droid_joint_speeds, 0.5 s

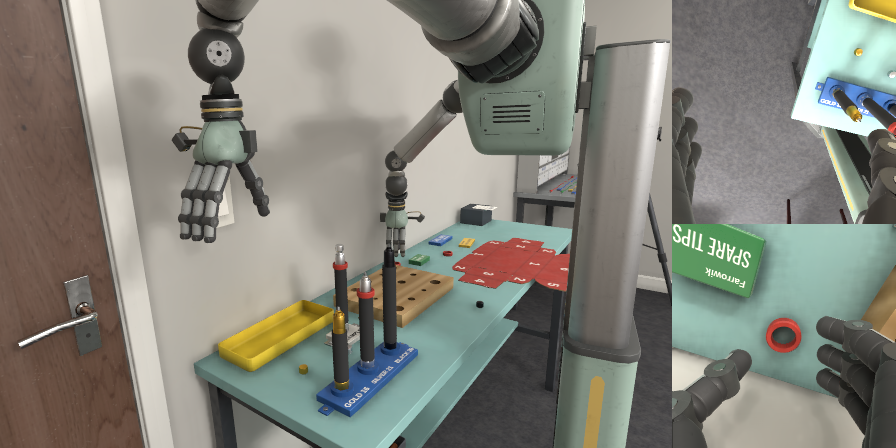R joints 75 55 -123 72 -44 4 6, 482 -478 30, 0 0 -100, -27 96 0, 50, tips 0 -34 145, 23 33 146, 0 33 147, -23 33 146. L joints 147 73 -145 121 -83 12 -138, 407 419 367, 0 0 -100, 0 -100 0, 126, tips 0 76 145, 23 -74 147, 0 -74 147, -23 -74 147. Torso joints 938. Base. Camera -50 914 524, 47 -84 -26, -88 -48 -4

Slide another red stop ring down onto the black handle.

[-0.04, -0.05, 0.01, -0.06, 0.02, 0.02, 0.00, 0.60, 0.000, 0.000, 0.000, 0.000, 0.000, 0.000, 0.000, 0.000, 0.000, 0.000, 0.000, 0.000, 0.00, 0.00, 0.00, 0.00, 0.00, 0.00, 0.00, 0.00, 0.000, 0.000, 0.000, 0.000, 0.000, 0.000, 0.000, 0.000, 0.000, 0.000, 0.000, 0.000, 0.000, 0.000, 0.000, 0.000]
